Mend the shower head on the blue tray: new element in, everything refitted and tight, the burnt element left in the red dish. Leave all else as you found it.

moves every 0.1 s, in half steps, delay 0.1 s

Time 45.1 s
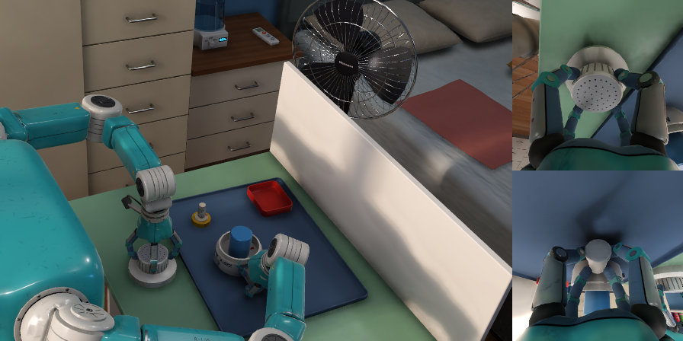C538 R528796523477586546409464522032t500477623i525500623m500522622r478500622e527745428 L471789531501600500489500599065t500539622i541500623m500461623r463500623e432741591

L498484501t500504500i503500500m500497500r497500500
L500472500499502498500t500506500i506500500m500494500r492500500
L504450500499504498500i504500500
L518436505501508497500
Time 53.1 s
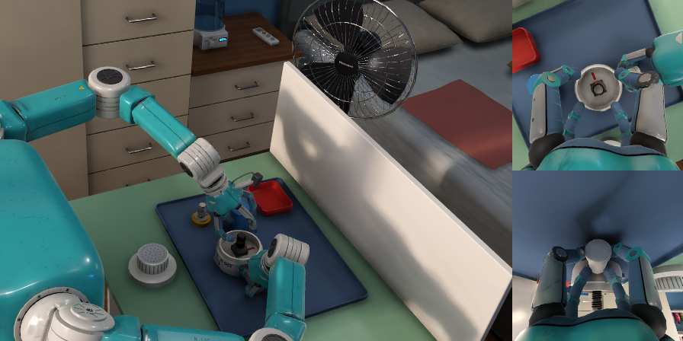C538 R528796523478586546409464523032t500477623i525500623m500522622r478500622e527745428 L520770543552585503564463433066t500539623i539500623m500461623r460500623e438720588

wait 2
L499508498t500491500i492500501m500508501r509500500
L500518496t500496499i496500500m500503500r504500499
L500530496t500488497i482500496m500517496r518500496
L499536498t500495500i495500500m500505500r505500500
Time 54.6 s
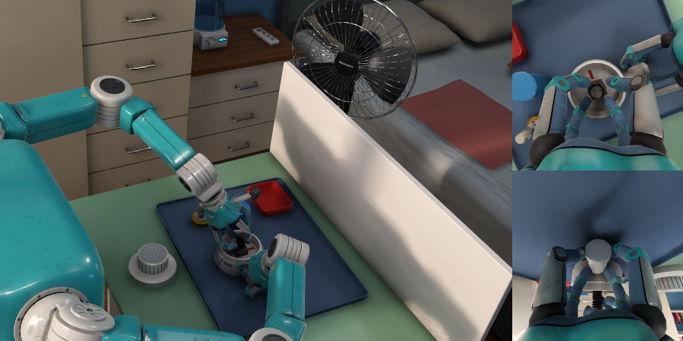C538 R528796523478586546409464523032t500477623i525500623m500522622r478500622e527745428 L520780542552585503564463433036t500526622i524500622m500476622r476500622e438726588

Lt500487500i488500500m500513500r512500500
Lt500496498i495500497m500505497r505500498
Lt500490493i483500489m500517489r515500490
Lt500482487i471500479m500529479r527500481
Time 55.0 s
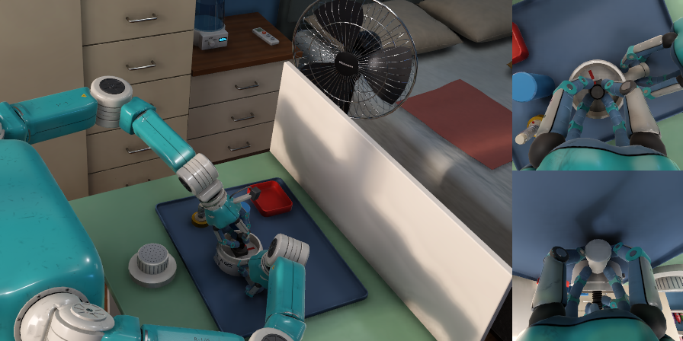C538 R528796523478586546409464523032t500477623i525500623m500522622r478500622e527745428 L520780542552585504564463433020t500516624i517500625m500483625r483500624e438726588

L499498498499500498500t500477484i468500475m500533474r532500475
L499494498t500477484i468500475m500534473r532500475
L502488499t500478485
L502478499
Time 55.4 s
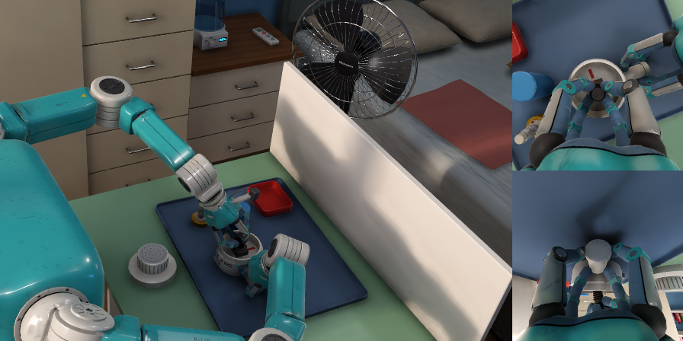C538 R529796523478586546409464523032t500477623i525500623m500522622r478500622e527745428 L520780542552585503564463433017t500515621i515500622m500485622r485500622e438726588

L502460499
L504450503
L508454525499496503500
L515462553498492505500
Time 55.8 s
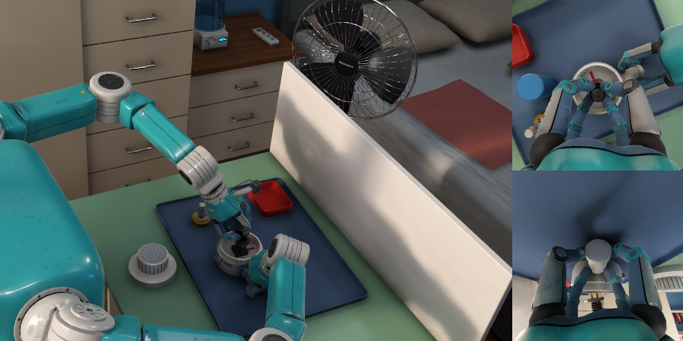C538 R529796523478586546410464523032t500477623i525500623m500522622r478500622e527745428 L520774542553585503564462433016t500514621i514500621m500485622r485500622e438723588

L523476578498488505500
L526494592498486505500
L529502599498484505500
L531502603498482505500
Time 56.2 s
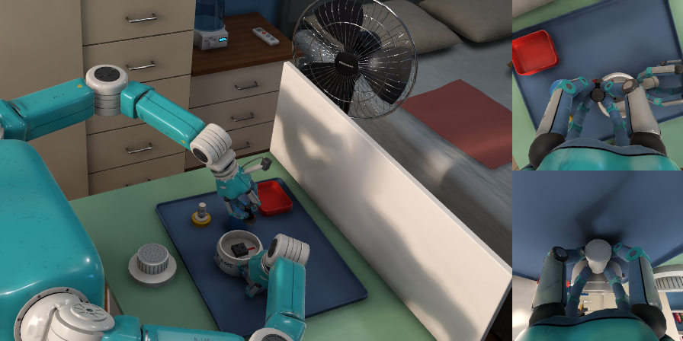C538 R529796523478586546410464523032t500477623i525500623m500522622r478500622e527745428 L525769558549587506571464439016t500514621i514500621m500485622r485500622e436720590

L530500601499482507500
L529500599499484507500
L529500599500484504500t500479486i469499477m500534473r532499475
L528506598500484504500
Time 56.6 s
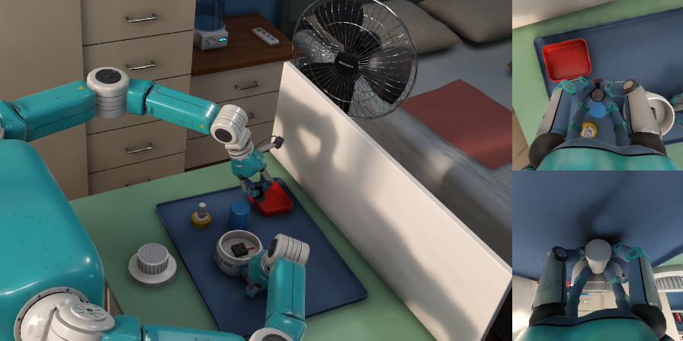C538 R529796523478586546410464523032t500477623i525500623m500522622r478500622e527745428 L531770580543589511580467449016t500514621i514500621m500485622r485500622e438721589

L522526576500486504500
L513544549501490502500
L505544524
L502528508
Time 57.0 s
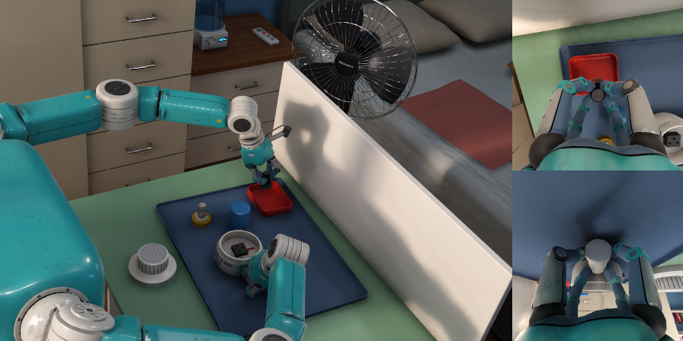C538 R529796523478586546410464523032t500477623i525500623m500522622r478500622e527745428 L536775597539591514585470458016t500514621i514500621m500485622r485500622e443725582

L498514501
hold
Li469499477m499534472r532499474
Li469499477r532499474
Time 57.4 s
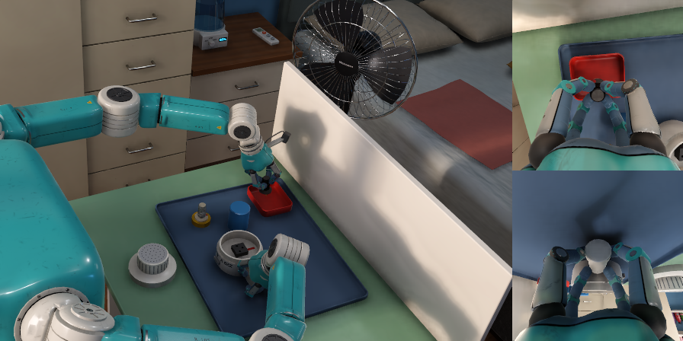C538 R529796523478586546410464523032t500477623i525500623m500522622r478500622e527745428 L537780598540591515585469458016t500514621i514500621m500485622r485500622e444727581

Li469499477r532499474
Li469499477r532499474
L499498498i469499477m499534472r532499474
L502508499i469499478m499534472r532499475
L504520498501500497500i469498478m499534472r532499475
L501532497i469498478m499534472r532499475
L499538498i469498477r532498474
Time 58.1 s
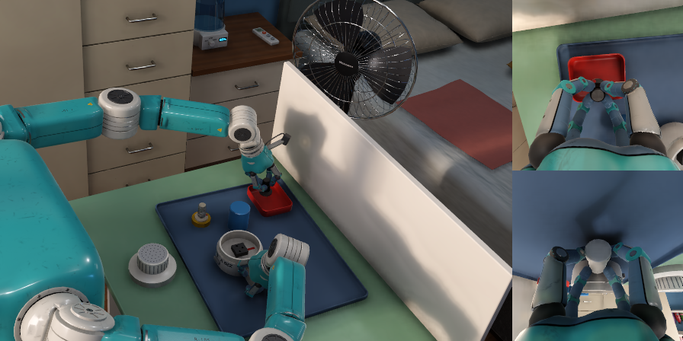C538 R529796523478586546410464523032t500477623i525500623m500522622r478500622e527745428 L537782598540590515585469458016t500514621i514500621m500485622r485500622e444729580

L498530501i469498477r532498474
L500514500i470498477r532498474
L497506499i469498478m499534472r532498475
Li470498478m499534472r532498475
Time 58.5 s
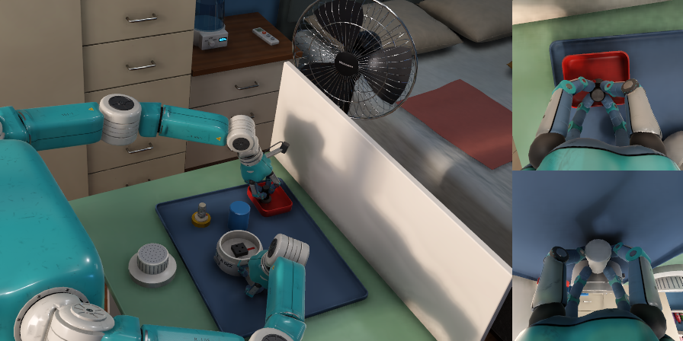C538 R528796523478586546410464523032t500477623i525500623m500522622r478500622e527745428 L538788598541590515585468458016t500514621i514500621m500485622r485500621e445732579

Li470498478m499534472r532498475
Li470498478m499534472r532498475
Lt500484490i476498484m499527480r526498482
Lt500494497i491499496m500511495r510499495
Lt500501500i501500500m500499500r499500500
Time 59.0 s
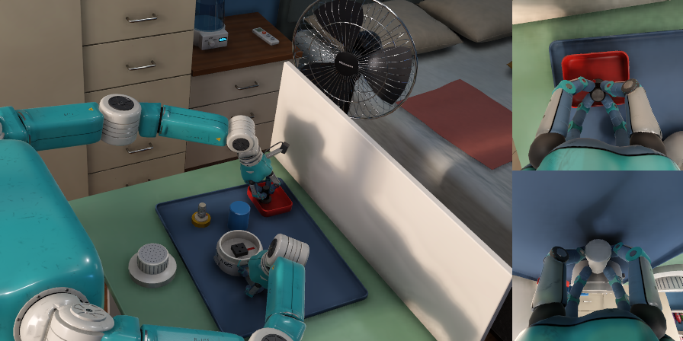C538 R528796523478586546410464523032t500477623i525500623m500522622r478500622e527745428 L538788598541590515585468458016t500515621i514500621m500485622r485500621e445732579

L498504501t500502500i502500500m500498500r498500500
Lt500503500i502500500m500497500r497500500
Lt500503500i503500500m500496500r496500500
L497498499t500511501i511500501m500488501r488500501
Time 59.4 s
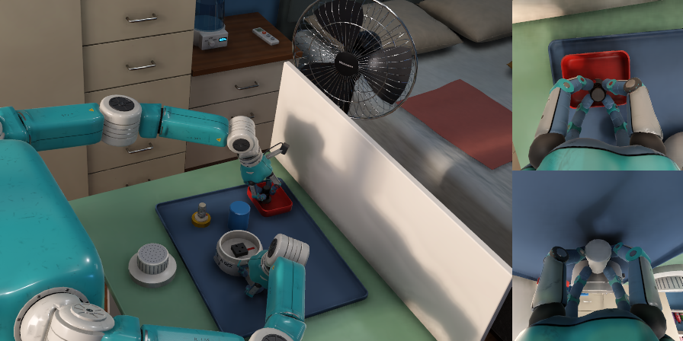C538 R528796523478586546410464523032t500477623i525500623m500522622r478500622e527745428 L538789598541590515585469458023t500519622i518500622m500482622r482500622e445732579

L497484499i511500501
L498470501r492500501
L497448499501502502500
L489434492500502504500
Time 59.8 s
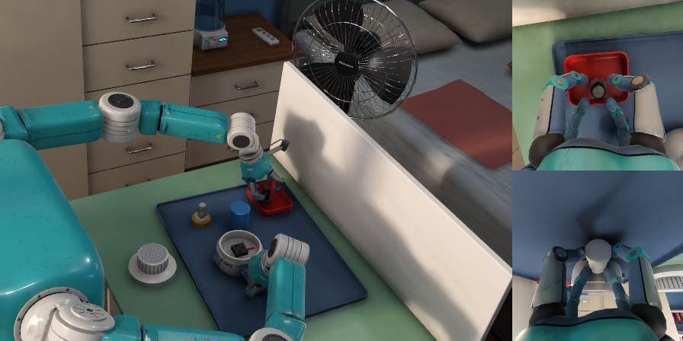C538 R528796523478586546409464523032t500477623i525500623m500522622r478500622e527745428 L537785598541590515585469458043t500528623i528500623m500472623r472500623e444731580

L459446476497506513500
L426474459495510522500r499500500
L409490451494512528500
L407494448492512529500
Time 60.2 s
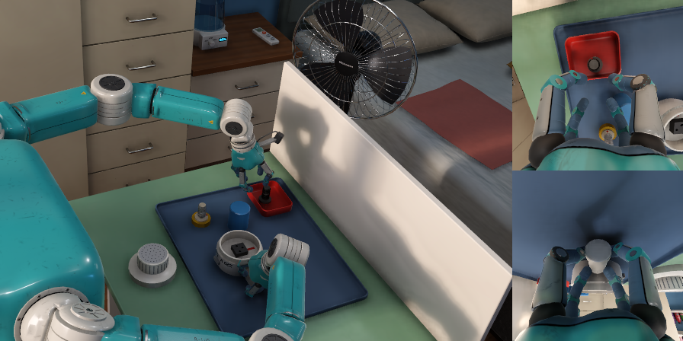C538 R528796523478586546409464523032t500477623i525500623m500522622r478500622e527745428 L526776591531594512586478453044t500529623i529500623m500471623r471500623e439724587

L406496446492512529500
L406496446492512529500
L412498450491512527500
L424502455490510525500
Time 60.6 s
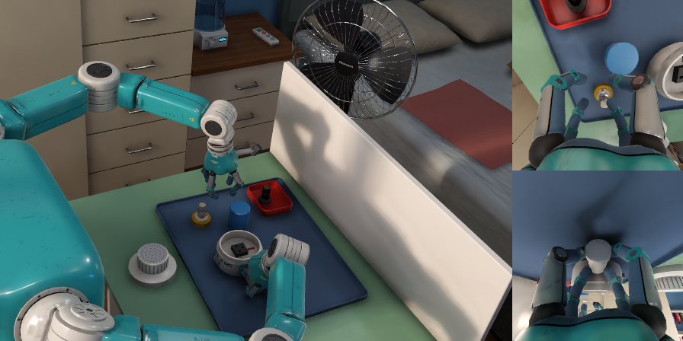C538 R528796523478586546409464523032t500477623i525500623m500522622r478500622e527745428 L506776580512599505584493447044t500529623i529500623m500471623r471500623e431721595

L449510469493506517500
L475514486496504506500
L491510496499502503500
hold
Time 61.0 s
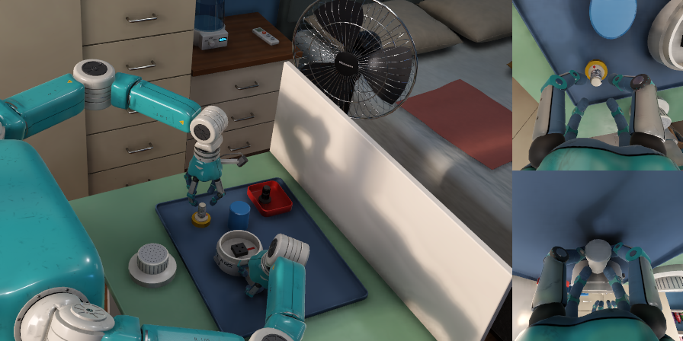C538 R528796523478586546410464523032t500477623i525500623m500522622r478500622e527745428 L497779575502600500582498443044t500529623i529500623m500471623r471500623e428722598

hold
hold
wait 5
L500508500t500496500i496500500m500505500r504500500
L499518503
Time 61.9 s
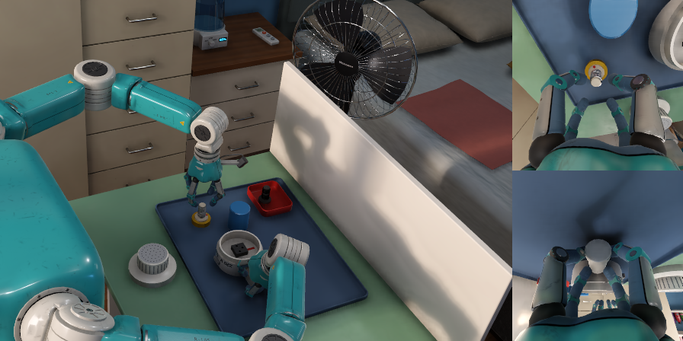C538 R528796523478586546410464523032t500477623i525500623m500522622r478500622e527745428 L497779575501600500582499443044t500529623i529500623m500471623r471500623e428722598

L497530504i496500500m500504500r504500500
L498538501t500495499i492500498m500508498r508500498
L497534499t500499500i499500500m500501500r502500500
L499522498t500495499i493500498m500508498r507500498
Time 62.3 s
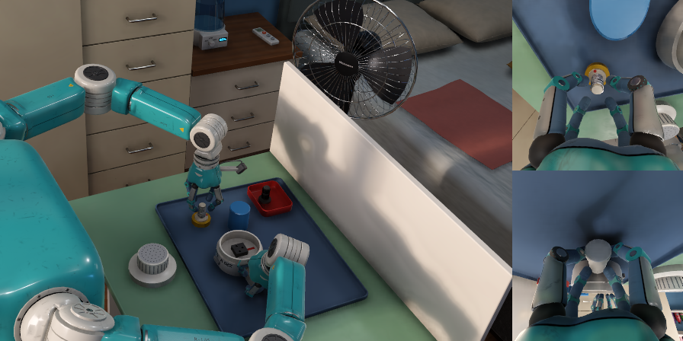C538 R528796523478586546409464523032t500477623i525500623m500522622r478500622e527745428 L497786575501600500582499443035t500524623i524500623m500476623r476500623e428726597

L499510498t500501501i502500501m500497501r498500501
hold
hold
L497498499t500496500i497500500m500504500r503500500
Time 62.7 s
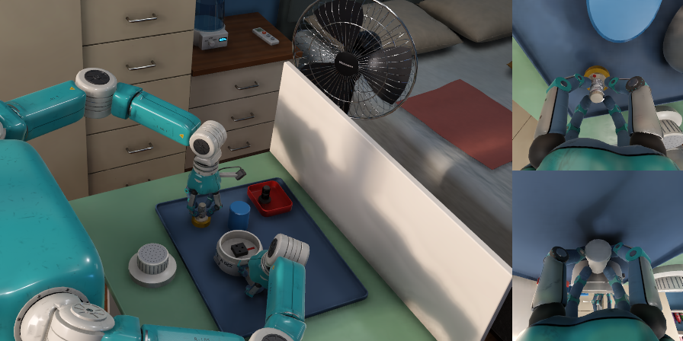C538 R528796523478586546410464523032t500477623i525500623m500522622r478500622e527745428 L497789575501600500582499443031t500523623i522500623m500478623r478500622e428727597

Lt500495500i496500500m500505500r504500500
Lt500495500i495500500m500505500r504500500
L500498500t500495500i496500500m500505500r504500500
Lt500495500i496500500m500505500r504500500
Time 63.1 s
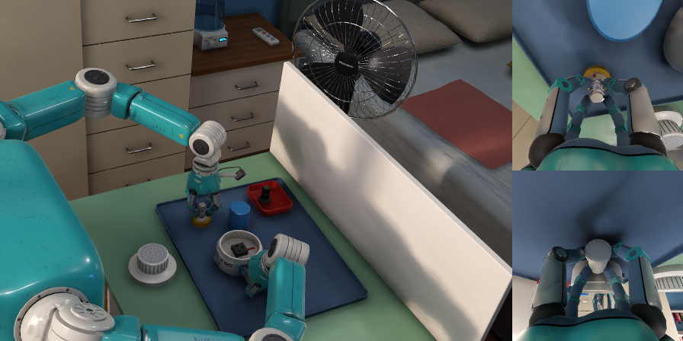C538 R528796523478586546410464523032t500477623i525500623m500522622r478500622e527745428 L497789575501600500582499443024t500518623i519500623m500481623r480500623e428727597

L499498498t500495500i495500500m500505500r504500500
Lt500499500i495500500r504500500
L497496499t500501500i501500500m500500499r504500501
L497488499i501500499r505500500
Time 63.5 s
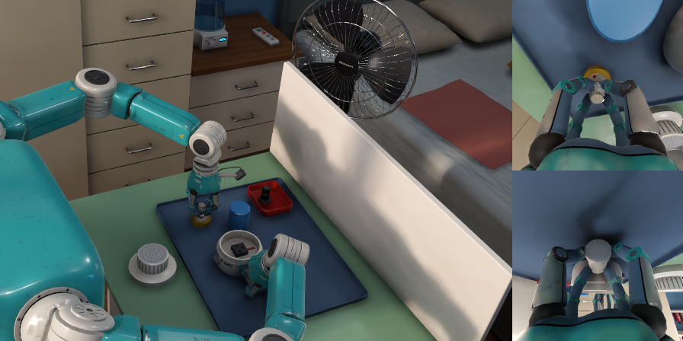C538 R528796523478586546409464523032t500477623i525500623m500522622r478500622e527745428 L497789575502600500582499443019t500516624i517500624m500483624r484500623e428727597

L500476500t500492496i490500495m500511495r508500496
L500458500t500482490i475500486m500525486r521500486
L501442497t500479488i470500481m500530481r526500481
L507432487m500528482r524500483
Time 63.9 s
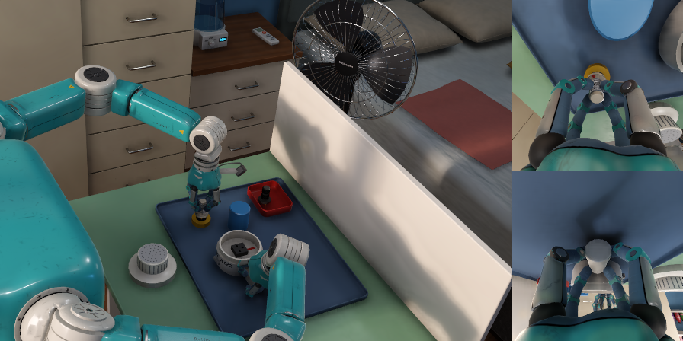C538 R528796523478586546410464523032t500477623i525500623m500522622r478500622e527745428 L497785575502600500582499443016t500514623i517500623m500485623r487500623e428725598

L520432472r523500484
L539452447
L555476421
L563492411500498500500
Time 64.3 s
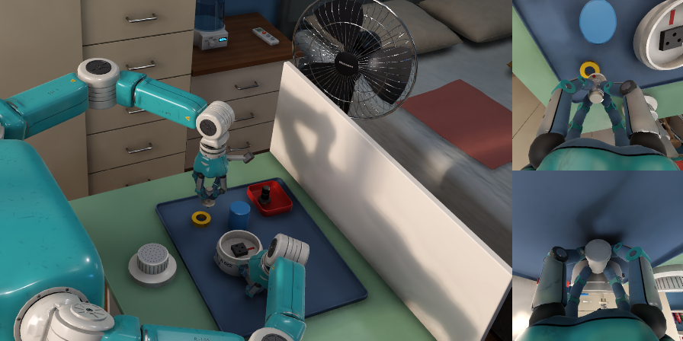C538 R528796523478586546409464523032t500477623i525500623m500522622r478500622e527745428 L503772567502600500582499443015t500513622i516500623m500485623r488500622e437719590

L564498408
L561498412
L554500420
L536510446
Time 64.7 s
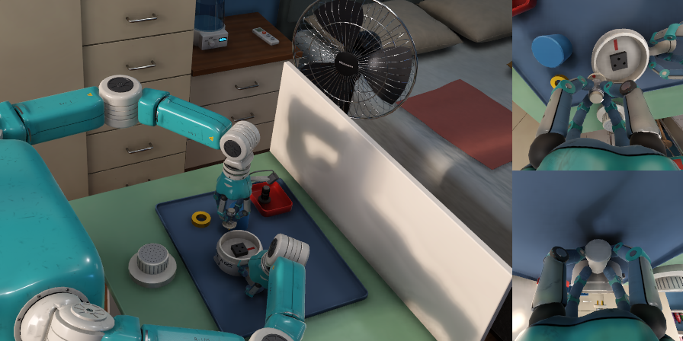C538 R528796523478586546409464523032t500477623i525500623m500522622r478500622e527745428 L517771548501600500583499444015t500513622i516500623m500485623r488500622e450719571

L515516477
L504512496i470500481m500528481r522500485
L499504498
hold
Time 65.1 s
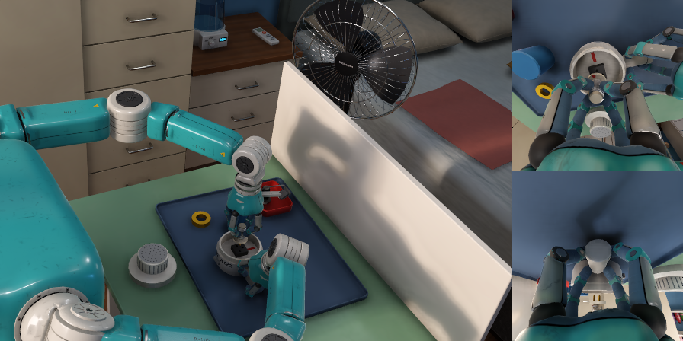C538 R528796523478586546409464523032t500477623i525500623m500522622r478500622e527745428 L520774543501600500583499444015t500513622i516500623m500485623r488500622e452721567

L498496501
hold
hold
hold
L499502498500504500500
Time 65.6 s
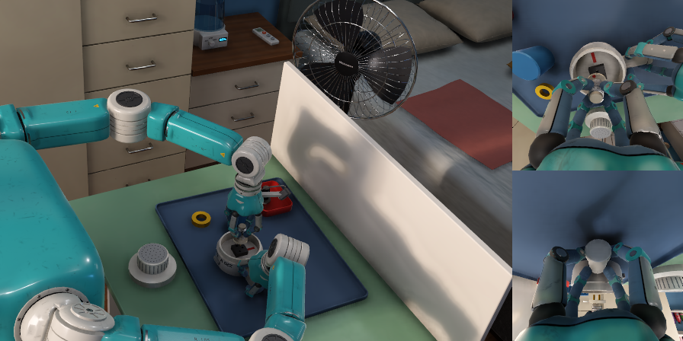C538 R528796523478586546410464523032t500477623i525500623m500522622r478500622e527745428 L520774543502600500583499444015t500513622i516500623m500485623r488500622e452721567

L501508497502506499500i470499480r522499486
L501514497504506498500
L499514498504506498500
L499514498502506499500
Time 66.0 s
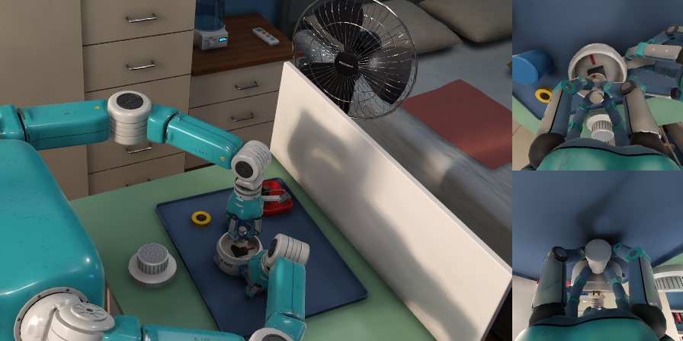C538 R528796523478586546410464523032t500477623i525500623m500522622r478500622e527745428 L521777542502600502580499441015t500513622i516500623m500485623r488500622e452722567

L499514498
L499514498t500482489i470499480m500529481r521499487
L497512499
L497508499
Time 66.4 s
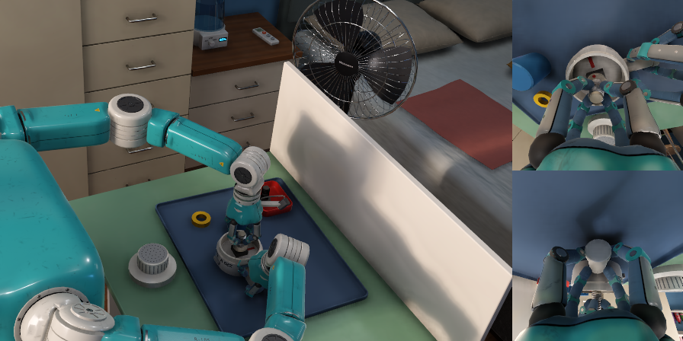C538 R528796523478586546410464523032t500477623i525500623m500522622r478500622e527745428 L521780542503600502579499439015t500513622i516500623m500485623r487500622e452723567

L500504500
L500504500t500481488i468499478m500530479r523499485
Lt500478486i466499474m500533475r526499482
Lt500476484i463499471m500536472r529499479
Lt500475482i462499468m500537469r530499477
Lt500481488i469499478m500530479r524499484
L497502499t500493497i488500495m500511495r509500496
L497500499t500501500i501500500m500499500r499500500
Lt500502500i502500500m500498500r498500500
L500500500t500503500i503500500m500497500r497500500
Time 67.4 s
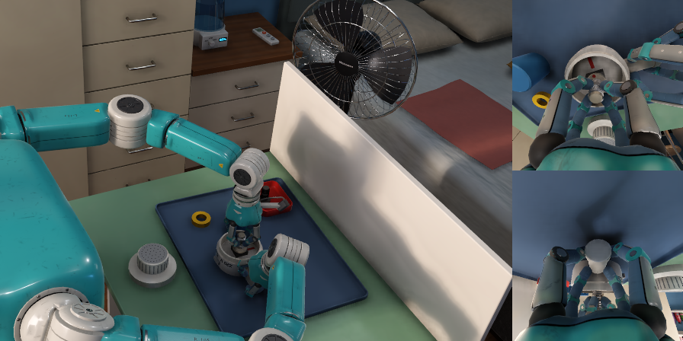C538 R528796523478586546410464523032t500477623i525500623m500522622r478500622e527745428 L521781542503600502579499439018t500515623i518500624m500484623r486500622e452724567

L500490500t500504500i503500500m500496500r496500500
L498476501499498498500t500513500i512500499m500487500r485500500
L499454507500488496500t500520500i519500500m500480500r479500501
L498448519500472496500t500520500i519500500m500480500r478500501
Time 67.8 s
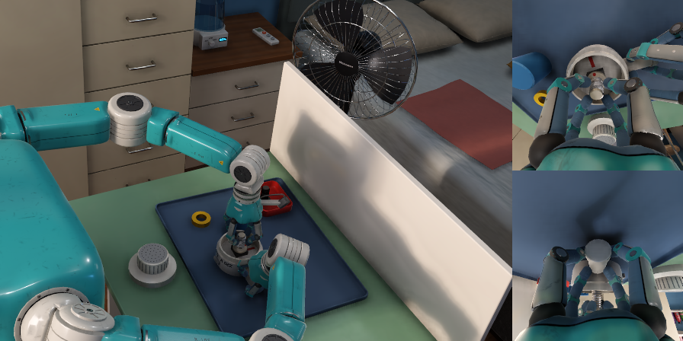C538 R528796523478586546410464523032t500477623i525500623m500522622r478500622e527745428 L521778542503600502580498440033t500523623i524500623m500477623r478500622e452723567

L498466532499448489500
L496492547499428485500
L495506554496420482500
L497508553493418481500t500501500
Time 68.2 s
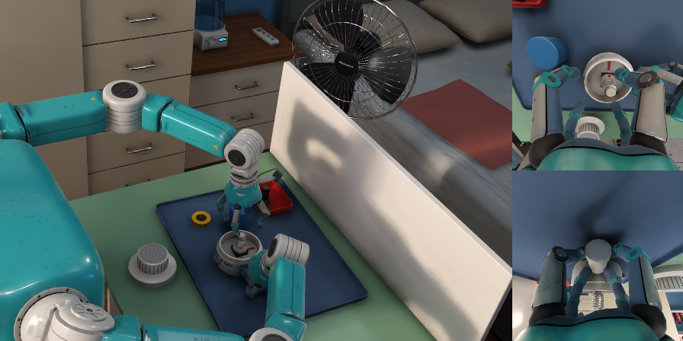C538 R528796523478586546410464523032t500477623i525500623m500522622r478500622e527745428 L521773551511599504597490478066t500540623i540500623m500460623r461500623e448719574

L497508553491418482500
L495508554490420480500
L495508554488420479500
L497510553486420480500
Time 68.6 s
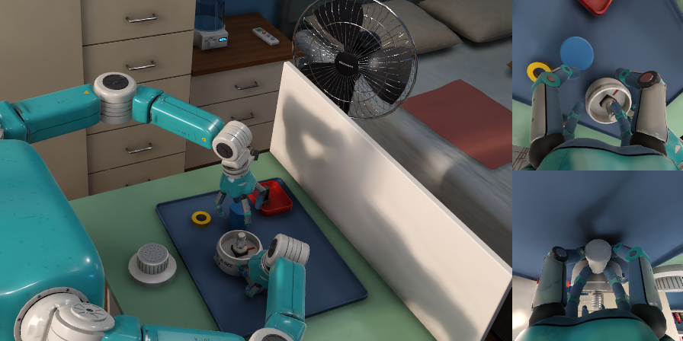C538 R528796523478586546409464523032t500477623i525500623m500522622r478500622e527745428 L520776564524597506586476545067t500540623i541500623m500460623r460500623e440721586

L498508550483424479500
L496506547484432481500
L496504533486448485500
L498502519491468491500
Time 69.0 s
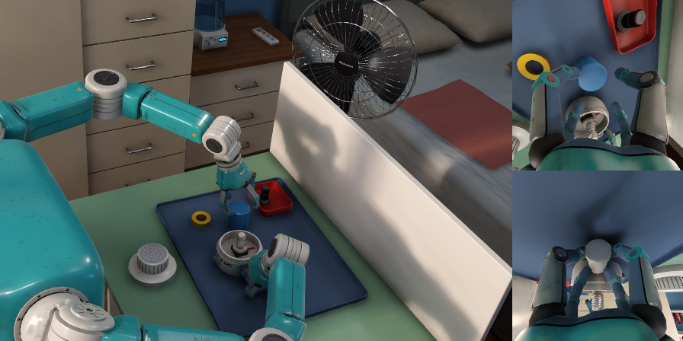C538 R528796523478586546409464523032t500477623i525500623m500522622r478500622e527745428 L520777573532594509554474580067t500540623i541500623m500460623r460500623e435724591

L498500510496484496500
hold
hold
hold
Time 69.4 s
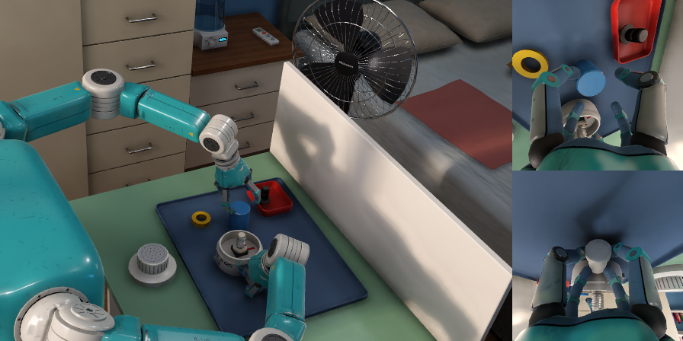C538 R528796523478586546410464523032t500477623i525500623m500522622r478500622e527745428 L520778575535593509544475586067t500540623i541500623m500460623r460500623e433725593

hold
L500506496
L501518493500502500500
L499534494
L498540496
L499534498
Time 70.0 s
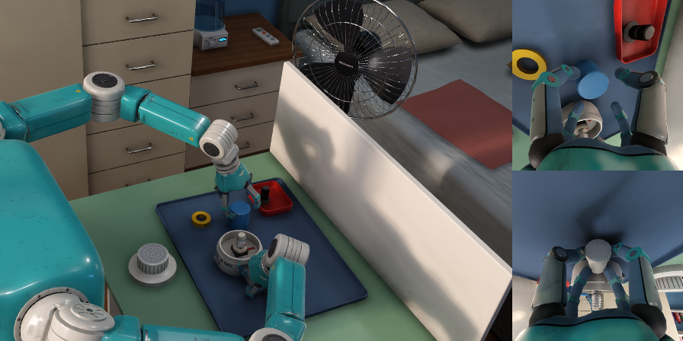C538 R528796523478586546410464523032t500477623i525500623m500522622r478500622e527745428 L520782574535593509545475586067t500540623i541500623m500460623r460500623e434727592

L499522498
L497510499
hold
hold
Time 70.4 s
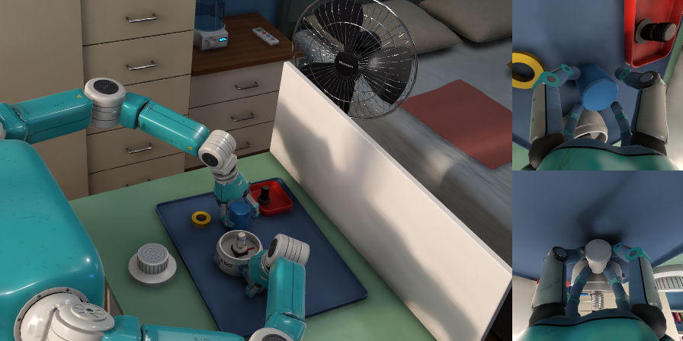C538 R528796523478586546410464523032t500477623i525500623m500522622r478500622e527745428 L520788574535593509545475586067t500540623i541500623m500460623r460500623e434730592

L500498500t500496500i496500500m500504500r504500500
L500500500t500488500i488500500m500512500r512500500
Li488500500m500512500r512500500
Lt500488500i488500500m500512500r512500500
Lt500495499i492500498m500508498r508500498
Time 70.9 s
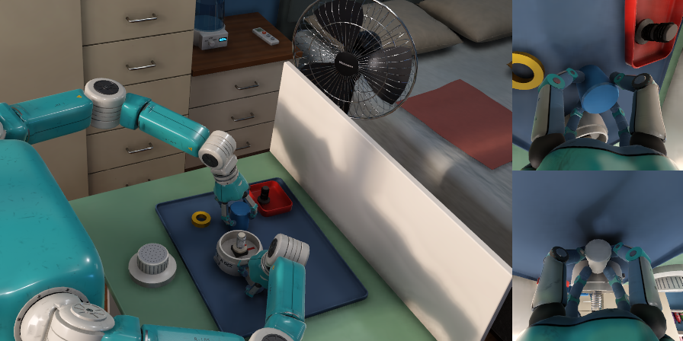C538 R528796523478586546410464523032t500477623i525500623m500522622r478500622e527745428 L520788574535593509545475586050t500531623i532500624m500468623r468500624e434730592

L497496499t500485493i477500490m500523490r523500490
L497488499t500475487i464500480m500535480r535500480
L500474500t500473486i462500478m500537478r537500478
L500452500t500474487
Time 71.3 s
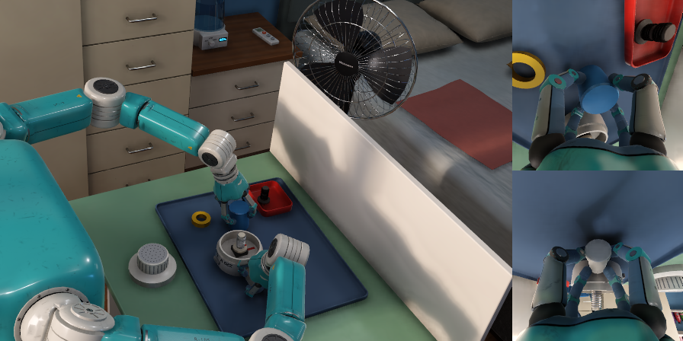C538 R528796523478586546410464523032t500477623i525500623m500522622r478500622e527745428 L520787574535593509545475586046t500529622i530500623m500470623r471500623e434730592

L500434500e504460503
L500420496
L499418485501502502500
L499432458500508504500
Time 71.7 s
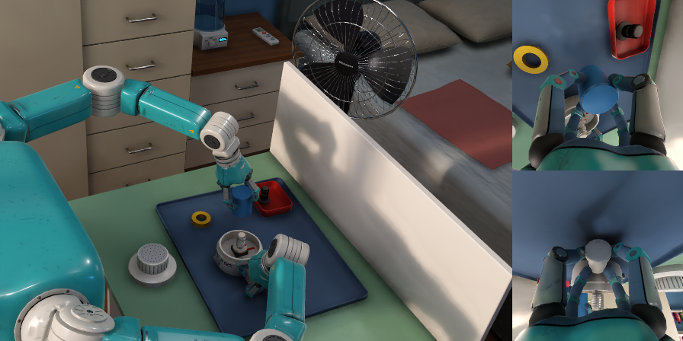C538 R528796523477586546410464523032t500477623i525500623m500522622r478500622e527745428 L520773573535593509545475586046t500529622i530500623m500470623r471500622e434722593

L500448428500514504500
L499464409498518505500
L500474402498520505500
L499484404499520507500
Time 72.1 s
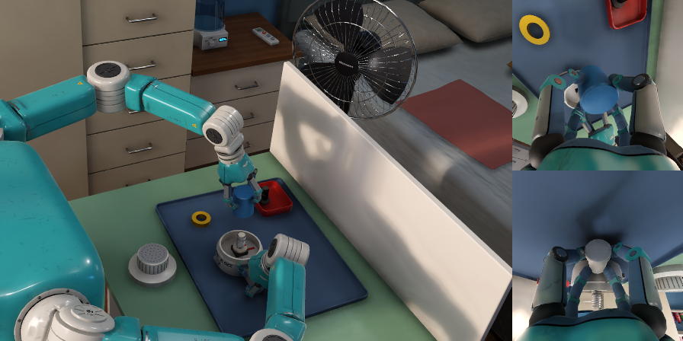C538 R528796523478586546410464523032t500477623i525500623m500522622r478500622e527745428 L520763557532595505555478580046t500529622i530500623m500470623r471500622e438716588

L499498413500516504500
L499526445499510503500
L498552479
L497550499
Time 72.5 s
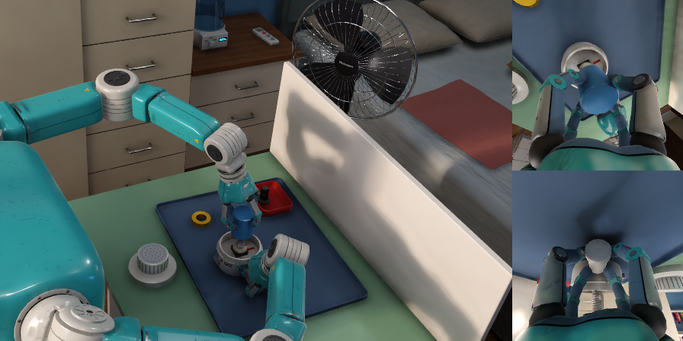C538 R528796523478586546410464523032t500477623i525500623m500522622r478500622e527745428 L520766542529596502564480574046t500529622i530500623m500470623r471500622e444716581

L497530499
L497514499
L499502498
hold
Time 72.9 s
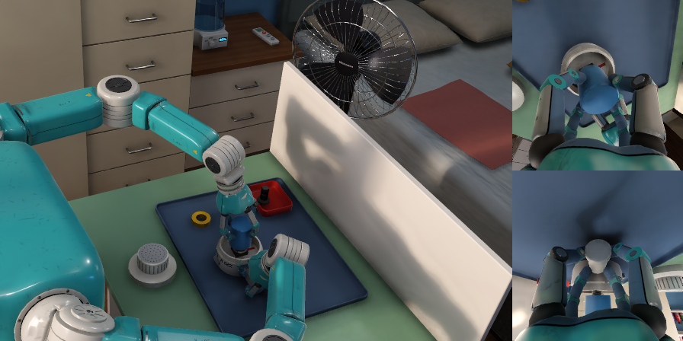C538 R528796523478586546410464523032t500477623i525500623m500522622r478500622e527745428 L520773542529596501564480575046t500529622i530500623m500470623r471500622e444721581

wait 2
L500502500
L502510499
L502518499
L500522500
